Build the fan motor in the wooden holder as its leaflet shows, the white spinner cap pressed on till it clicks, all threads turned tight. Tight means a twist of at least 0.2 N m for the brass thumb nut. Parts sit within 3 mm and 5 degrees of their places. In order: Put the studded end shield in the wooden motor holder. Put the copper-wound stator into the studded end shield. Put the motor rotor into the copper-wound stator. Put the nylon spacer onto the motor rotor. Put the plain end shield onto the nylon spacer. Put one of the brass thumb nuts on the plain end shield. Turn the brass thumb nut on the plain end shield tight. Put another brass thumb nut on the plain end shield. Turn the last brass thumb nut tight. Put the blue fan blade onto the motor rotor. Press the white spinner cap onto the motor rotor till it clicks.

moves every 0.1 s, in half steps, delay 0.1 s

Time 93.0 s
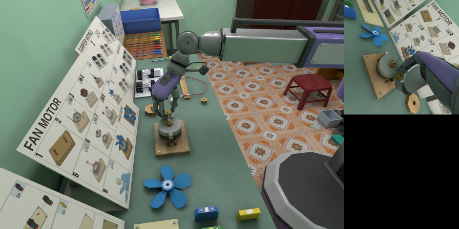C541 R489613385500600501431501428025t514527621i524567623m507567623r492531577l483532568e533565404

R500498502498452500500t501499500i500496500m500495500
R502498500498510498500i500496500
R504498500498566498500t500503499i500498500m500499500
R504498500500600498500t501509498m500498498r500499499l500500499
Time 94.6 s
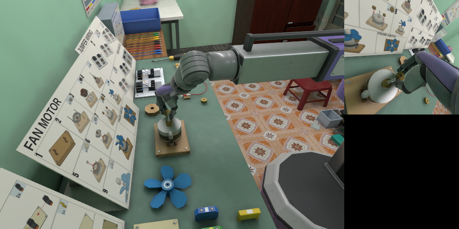C541 R489613385500600500429500570020t515529622i524564622m506565623r492530572l483531563e535565371

R504496504500388500500t499499500i500502500
R502496504498388502500t499497499i500503500m500504499
R500496504498388502500i500503500
R500498504498388502500t500497500i500502500m500503500l500500501
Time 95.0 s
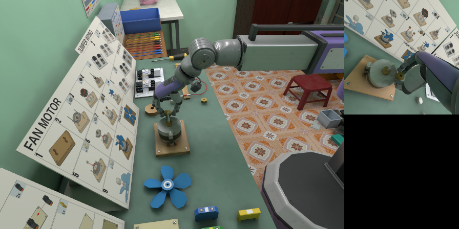C541 R489613384501600501400501499025t515528622i524567622m506568623r492530573l483531563e542565388

R500498504498386500500r500500502l500500503
R500498502496386500500t500503501m500497501r499501505l499502507
R500498502496388498500t500505500i500496500m500495500
R500500502496410500500t500505500i500493500m500494500
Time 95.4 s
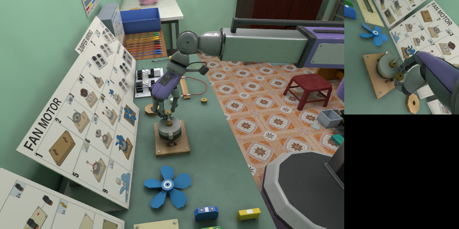C541 R489613385500600501431501428026t515527622i524568622m506569623r492531576l483532567e533565404

R500498502498450500500t500501500i500498501m500494500
R502498502498508498500t500499500i500498500
R504498500498566498500t500504499i499500500m500499499l500500501
R504498500500602500500t501510497i499496499m500497498r500499496l501499498
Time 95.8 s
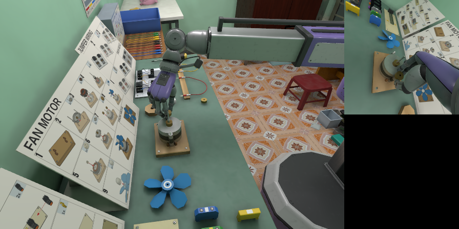C541 R489613385500600500446500416021t515528622i524564623m506563623r491532578l482533570e524565409

R504498500500614500500t502516495i499494499m500494497l501499496
R502498500500616502500i499494498m500492496r500499496
R502496500502614502500i499493498m499490496r500499496l502499496
R502496498502614502500r500499496l501500496
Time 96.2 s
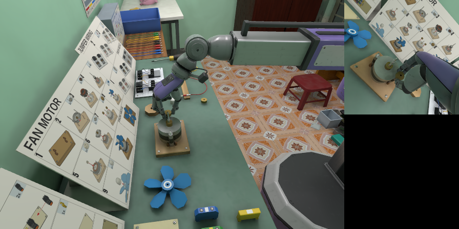C541 R489614385501600499402501479018t515531621i523563623m507564623r491531575l483532566e539565398

R500496498502616502500r500499496
R500496500502616502500t502514496m500491497r500499496l501499496
R500496500502616500500r500499496l501500496
R500496500502588500500t501507498i500497499m500495498r500500499l500500499
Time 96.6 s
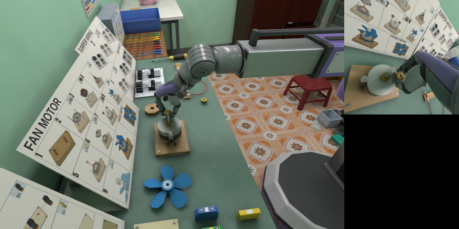C541 R489614385500600499418501557018t515530622i523563622m506564623r491529571l483531561e540565379

Rt500500499i499500500m499500500r500501502l500500502
R500496500502486500500t500499500i500501500
R502494502502434500500i500501500m500501500l500500502
R504494502500402500500t501499500i500501500
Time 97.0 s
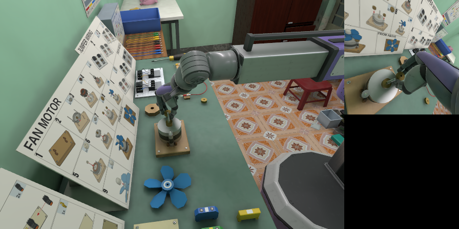C541 R489614384500600500428500570021t514529622i523564622m505565623r492530572l483531562e535565372

R504496504500390500500i500502500m500501500
R502498504498386502500t500497499i500503500m500503499
R502498504498386502500t500497500i500503500m500503499
R500496504498386502500t500498500i500502500l500500501
